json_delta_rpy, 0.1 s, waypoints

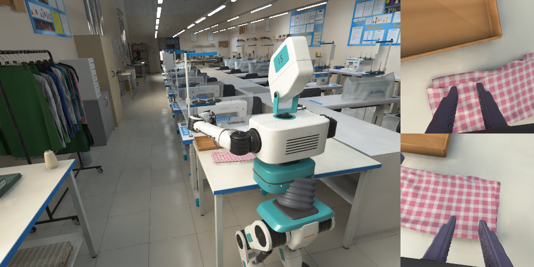R 415 -57 76, 55 -7 -84, -13 -99 0, 43. L 577 125 61, -5 -30 -95, -19 -93 31, 36. Base. Camera -758 658 743, 89 -26 -37, -30 -95 -5

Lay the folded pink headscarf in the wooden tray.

{"right": {"position": {"x": 6.1, "y": 47.6, "z": -7.8}, "rotation": {"roll": 0.0, "pitch": -0.9, "yaw": 2.2}}, "left": {"position": {"x": -8.6, "y": -52.5, "z": -2.2}, "rotation": {"roll": 8.2, "pitch": -2.5, "yaw": -0.2}, "grip": 0.31}, "base": {"forward": 0.1, "left": 0.1, "turn_left": -0.1}}
